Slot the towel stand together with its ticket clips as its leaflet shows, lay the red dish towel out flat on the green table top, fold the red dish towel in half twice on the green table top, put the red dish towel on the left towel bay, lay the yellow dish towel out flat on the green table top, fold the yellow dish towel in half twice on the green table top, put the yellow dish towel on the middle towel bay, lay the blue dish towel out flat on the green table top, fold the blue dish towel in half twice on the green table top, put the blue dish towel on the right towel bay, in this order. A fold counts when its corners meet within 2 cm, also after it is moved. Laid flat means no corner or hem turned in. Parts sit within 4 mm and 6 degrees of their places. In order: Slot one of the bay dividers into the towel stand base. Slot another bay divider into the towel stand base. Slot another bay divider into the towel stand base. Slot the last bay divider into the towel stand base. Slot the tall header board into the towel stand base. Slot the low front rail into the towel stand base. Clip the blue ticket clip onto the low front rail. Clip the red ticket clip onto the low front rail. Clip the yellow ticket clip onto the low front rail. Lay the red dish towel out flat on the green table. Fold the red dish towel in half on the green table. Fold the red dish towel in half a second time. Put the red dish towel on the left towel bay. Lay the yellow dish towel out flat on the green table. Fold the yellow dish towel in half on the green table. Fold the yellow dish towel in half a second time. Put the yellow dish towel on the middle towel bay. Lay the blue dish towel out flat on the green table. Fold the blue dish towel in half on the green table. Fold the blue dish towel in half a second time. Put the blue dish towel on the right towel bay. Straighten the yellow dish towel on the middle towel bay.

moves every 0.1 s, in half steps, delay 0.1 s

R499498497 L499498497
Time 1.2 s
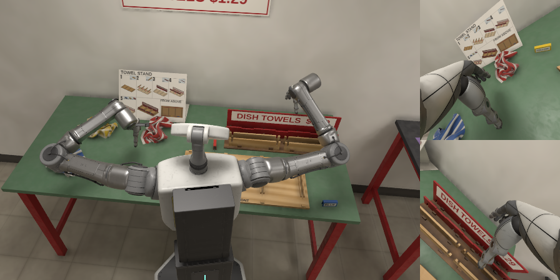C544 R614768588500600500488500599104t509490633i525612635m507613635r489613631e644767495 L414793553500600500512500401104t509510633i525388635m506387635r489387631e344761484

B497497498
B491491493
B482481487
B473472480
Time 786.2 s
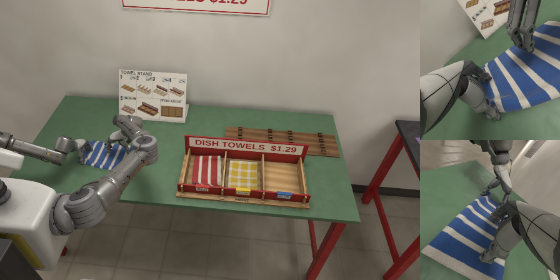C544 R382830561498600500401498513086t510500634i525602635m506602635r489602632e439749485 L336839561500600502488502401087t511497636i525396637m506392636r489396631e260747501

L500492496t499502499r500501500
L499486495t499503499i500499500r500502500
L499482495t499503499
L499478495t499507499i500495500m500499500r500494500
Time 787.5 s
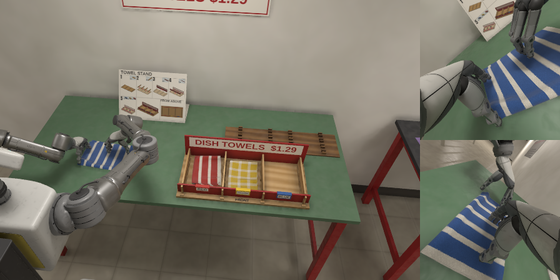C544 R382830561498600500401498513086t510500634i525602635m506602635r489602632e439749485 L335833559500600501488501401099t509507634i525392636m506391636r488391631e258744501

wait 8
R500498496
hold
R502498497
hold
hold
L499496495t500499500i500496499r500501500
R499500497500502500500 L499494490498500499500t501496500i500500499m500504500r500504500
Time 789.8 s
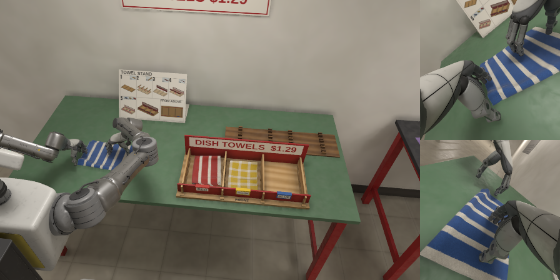C544 R382834562499600500402499517086t510500634i525602635m506602635r489602632e438751485 L333829548503600491485492402082t511496634i525399636m506398635r489398631e251739499

R499508497 L491496467492502498500t500501500i500499500
R499508497 L494500471t499504500i500499500
R499504497500500500500 L495504476498500499500
R500504496 L497508482
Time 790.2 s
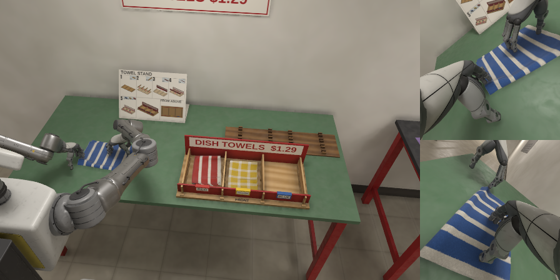C544 R382836562498600501402498519086t510500634i525602635m506602635r489602632e438753484 L331829542504599486483487402083t511498634i525398636m506399635r489398631e247737498

R502502497 L498508483
R501502498 L500508484
R499502497 L499508486
L498508487
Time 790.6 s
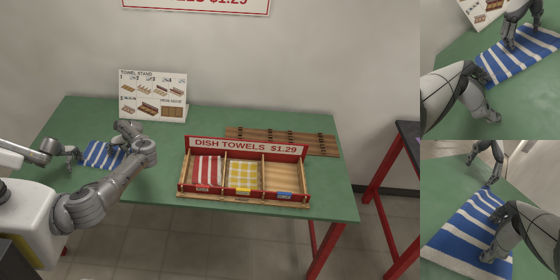C544 R382838562498600500402498519086t510500634i525602635m506602635r489602632e437754484 L330831538505599486483487402085t510500634i525398636m506399635r489398631e246739497

R500500496 L499506490
L501504491
hold
hold
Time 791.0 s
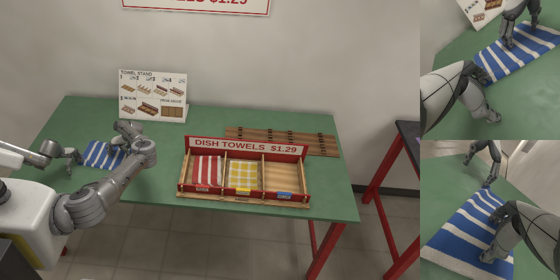C544 R382838562498600500402498519086t510500634i525602635m506602635r489602632e437754484 L330833536505599486483487402085t510500634i525398636m506399635r489398631e245740497

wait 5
R501498498 L501498498
R501502498
R500504496
R500502496
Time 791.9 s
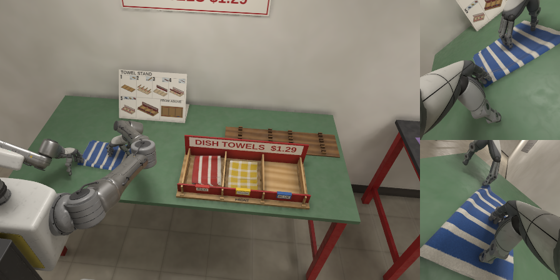C544 R382839562498600500402498519086t510500634i525602635m506602635r489602632e436755484 L330833536505599486483487402085t510500634i525398636m506399635r489398631e245740497

R500502496
R499504497
hold
R500504496
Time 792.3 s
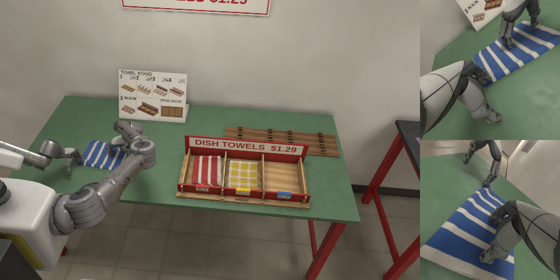C544 R382839562498600501402498519086t510500634i525602635m506601635r489602632e436755484 L330833536505599486483487402085t510500634i525398636m506399635r489398631e245740497

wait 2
L502498501
L501500503
L501502505498502499500
L503504506
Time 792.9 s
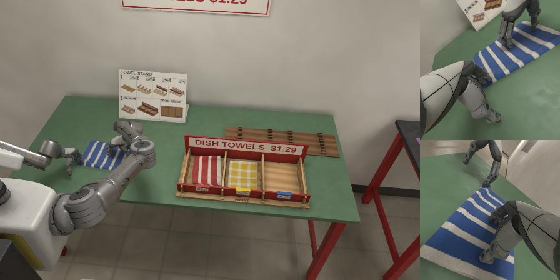C544 R382839562498600501402498519086t510500634i525602635m506601635r489602632e436755484 L330833536505599486483487402085t510500634i525398636m506399635r489398631e246740497

L503504506499500502500
L502504508
L503504511500500500500
L504504509
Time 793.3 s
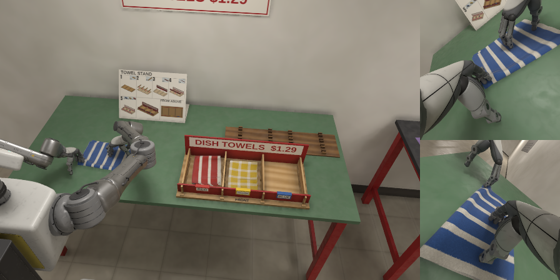C544 R382839562498600501402498519086t510500634i525602635m506601635r489602632e436755484 L331834538504599485482486403085t510500634i525398636m506399635r489398631e247741497

L502504508
L502502508
L502502508
L502502508
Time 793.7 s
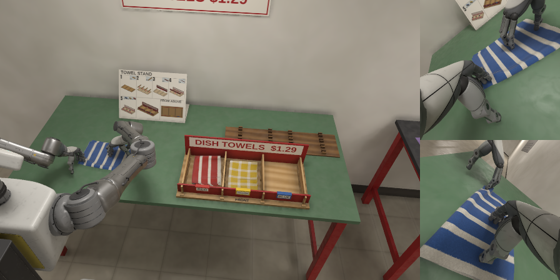C544 R382839562498600501402498519086t510500634i525602635m506601635r489602632e436755484 L331835540504599484482485403085t510500634i525398636m506399635r489398631e248741498

L501502510e515500506
L503502511e515498506
L503500511
L502500508
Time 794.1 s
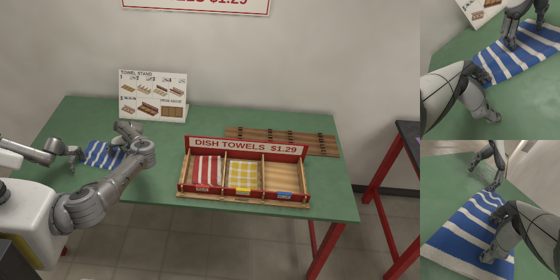C544 R382839562498600501402498519086t510500634i525602635m506601635r489602632e436755484 L332836543504599484482485403085t510500634i525399636m506399635r489398631e250741499

L502500508
L504500509
L503498511
L503498511
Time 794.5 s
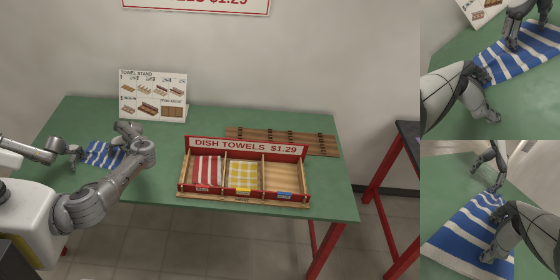C544 R382839562498600501402498519086t510500634i525602635m506601635r489602632e436755484 L332836545504599484482485403085t510500634i525399636m506399635r489398631e251741499

L503498511
L503498511
L501498510
L501498510
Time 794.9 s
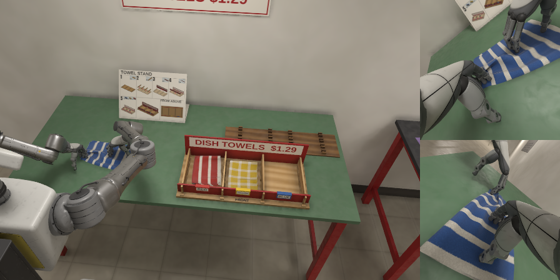C544 R382839562498600501402498519086t510500634i525602635m506601635r489602632e436755484 L333836548504599484482485403085t510500634i525399636m506399635r489398631e252741500

L504498509
L504498509
L502498508
hold
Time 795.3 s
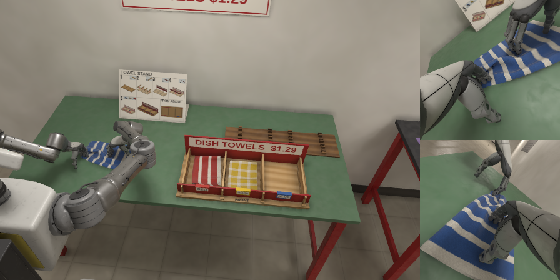C544 R382839562498600501402498519086t510500634i525602635m506601635r489602632e436755484 L333836550504599484482485403085t510500634i525399636m506399635r489398631e253741500

hold
L501500498
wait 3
L499500497
L500500493
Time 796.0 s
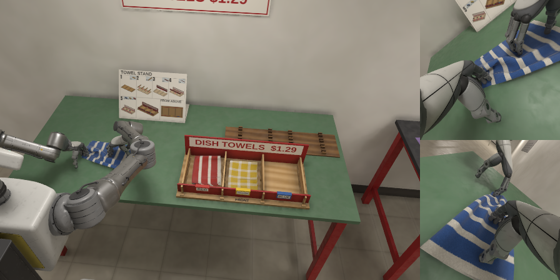C544 R382839562498600501402498519086t510500634i525602635m506601635r489602632e436755484 L333836551504599485482486403085t510500634i525399636m506399635r489398631e254741500

L498500487
L497500485
L497500485502500501500
L497500482
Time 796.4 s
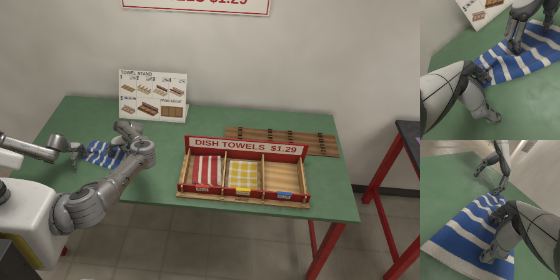C544 R382839562498600501402498519086t510500634i525602635m506601635r489602632e436755484 L333836549504599485482486403085t510500634i525399636m506399635r489398631e252742500

L496500479e494496499
L496500479
L498498480
L498498483
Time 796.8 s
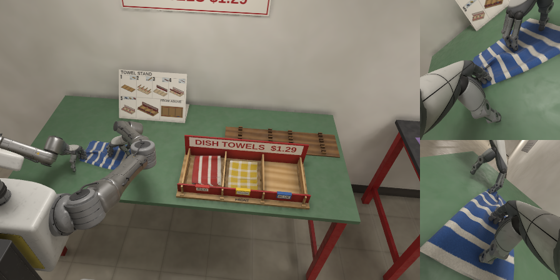C544 R382839562498600501402498519086t510500634i525602635m506601635r489602632e436755484 L332837545504599486482487402085t510500634i525399636m506398635r489398631e251742499

L497500482
L497500482
L497500482
L497498485
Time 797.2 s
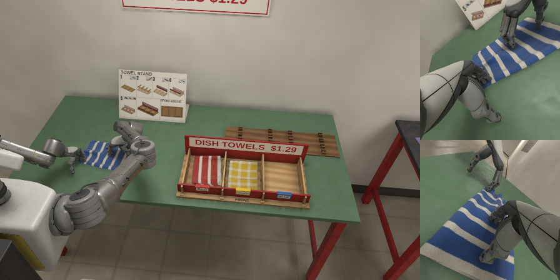C544 R382839562498600501402498519086t510500634i525602635m506601635r489602632e436755484 L331837541504599485482486403085t510500634i525399636m506398635r489398631e249742498

L499498490
hold
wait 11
L499500497
L500502496
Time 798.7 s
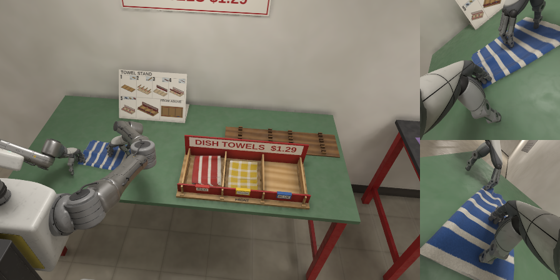C544 R382839562498600501402498519086t510500634i525602635m506601635r489602632e436755484 L331837540504599485482486403085t510500634i525399636m506398635r489398631e248742498

L502504497
R500502496 L501506498
L499506497
hold
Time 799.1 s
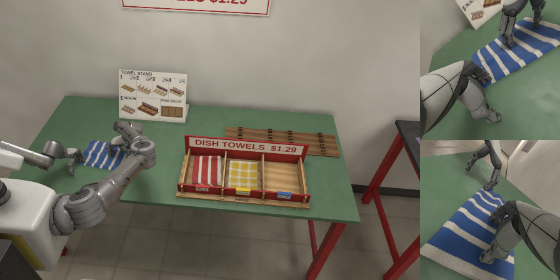C544 R382839562498600501402498519086t510500634i525602635m506601635r489602632e436755484 L331837540504599486482487402084t510500634i525399636m506399635r489398631e248743498

R500504496
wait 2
L500506496
R501504491 L501506491
R500504484 L498504483498498499500
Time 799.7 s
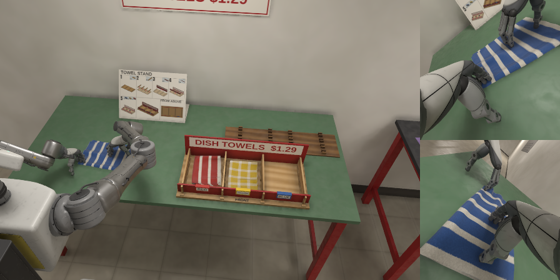C544 R382839562498600501402498519086t510500634i525602635m506601635r489602632e436755484 L331837539504599487482487402085t510500634i525399636m506399635r489398631e248743497

R500504477500498500500 L499504474
R498504471 L498504467496498500500
R496504468499498502500 L499502462
R497504466 L496502463497498501500
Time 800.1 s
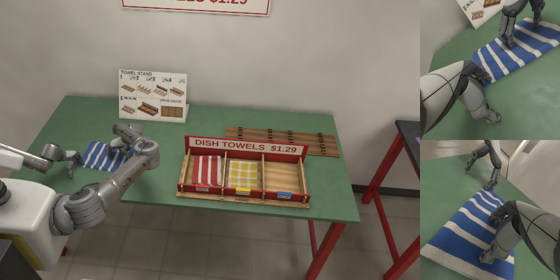C544 R381839558499600501402498518086t510499634i525602635m506602635r489602632e440755483 L331837534505599486484487402085t510499634i525399636m506397635r489398631e246744496

R496502468498498499500 L498502464
R498504467498496499500 L499500462497496501500
R496504468499496502500 L497500461
R497504466 L497500461
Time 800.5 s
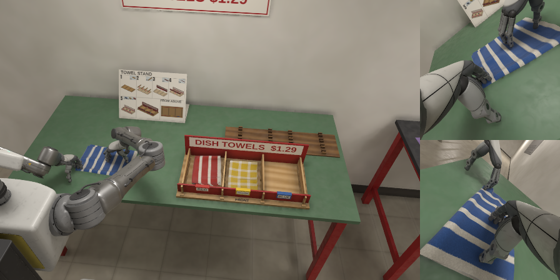C544 R381839552499600501401499516086t510500634i525602635m506602635r489602632e445754481 L331837527505599486486487402085t510500634i525399636m506398635r489398631e244746495

R497504466 L498500464499498502500
R497502466500498500500 L498500464
R498504467 L499500462498498499500
R496504468499496502500 L498502464498496499500
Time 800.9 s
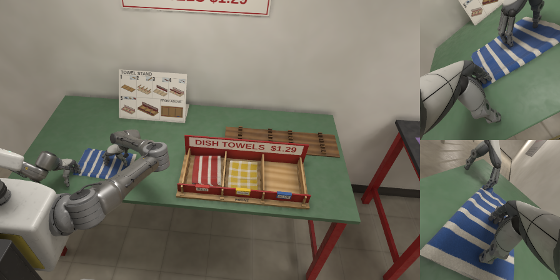C544 R380839545499600501401499515086t510500634i525602635m506602635r489602632e450752479 L330837520505599486487487402085t510499634i525399636m506398635r489398631e243748494

R497504466 L499502465
R497504468 L499502465
R496504470497498501500 L498502467500498500500
R498504476 L500502472
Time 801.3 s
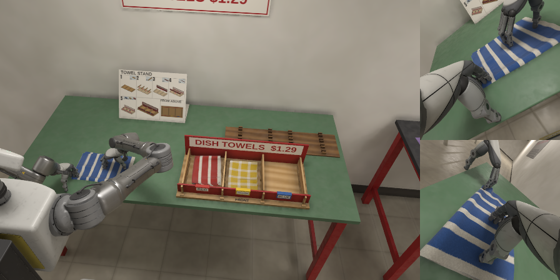C544 R379839540498600501401498513086t510499634i525602635m506602635r489602632e454752477 L330837513505599486489487402085t510499634i525399636m506398635r489398631e241751492

R498504480 L499502481
R499504486 L500502488497500501500
hold
R500504496500500500500
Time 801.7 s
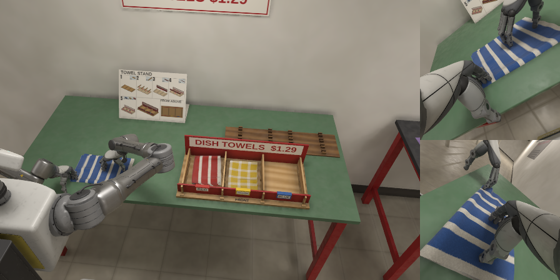C544 R379839537498600500401498512086t510499634i525602635m506602635r489602632e456751476 L330837509505599486490487401085t510500634i525399636m506397635r489398631e241753492

hold
hold
L499504497
L499506497
L499508497
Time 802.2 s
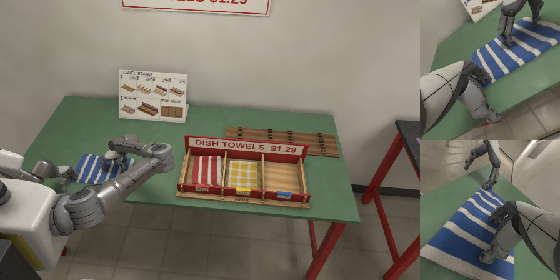C544 R379839537498600501401498512086t510499634i525602635m506602635r489602632e456751476 L330837509505599486489487401085t510500634i525399636m506397635r489398631e241753492

L499508497
L499510497
hold
Lm500500501
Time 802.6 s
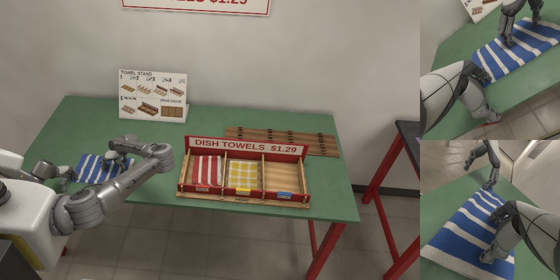C544 R379839537498600501401498512086t510499634i525602635m506602635r489602632e456751476 L330837509505599487490488401085t510500634i525399636m506398634r489398631e241753491

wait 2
R500502496
R499496497 L500510496
R497490498498500499500
R493482500498502499500
R482478503499504497500
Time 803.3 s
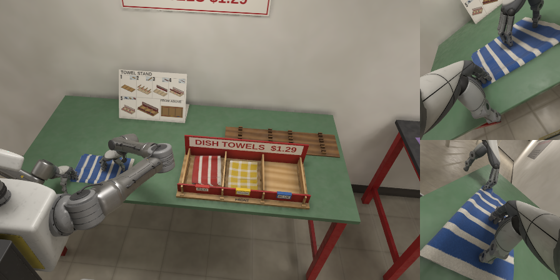C544 R379838537499600500401499512086t510500634i525602635m506602635r489602632e456751476 L330837509505599488490488401085t510500634i525399636m506398634r489398631e241753491

R472478509500506496500
R478488506499504497500
R490496501
hold
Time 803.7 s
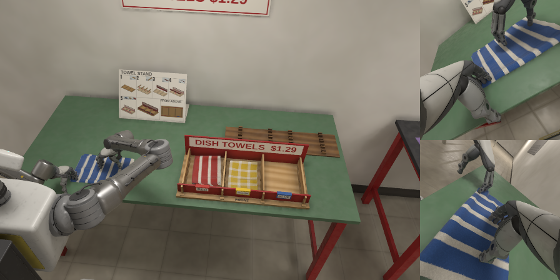C544 R374835538501600499401501515086t510500634i525602635m506602635r489602632e453748478 L330837509505599488490488401085t510500634i525399636m506398634r489398631e241754491

L500510496
R493498500500502500500
R481496505499504497500
R465494510499508497500
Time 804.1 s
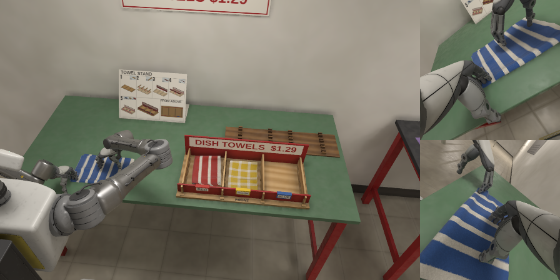C544 R374835538501600499401501516086t510500634i525602635m506602635r489602632e453748479 L330837509505599488490488401085t510500634i525399636m506398634r489398631e241754491

R453492514500510496500
R444492517500510496500
R439490518500512496500e447492528
R439492518500514496500e446490527
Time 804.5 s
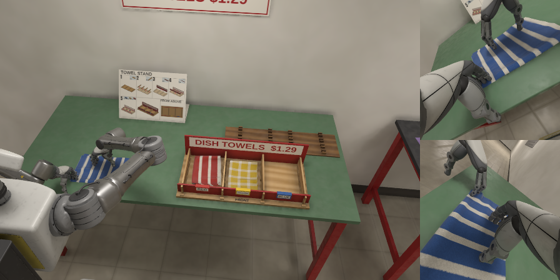C544 R364834541504600498403504522086t510500634i525602635m506602635r489602632e445747483 L330837509505599488490488401085t510500634i525399636m506398634r489398631e241754491

R440490521500512496500e442496525
R442492517500512496500e440498524
R449494517500510496500
R459500516501506498500
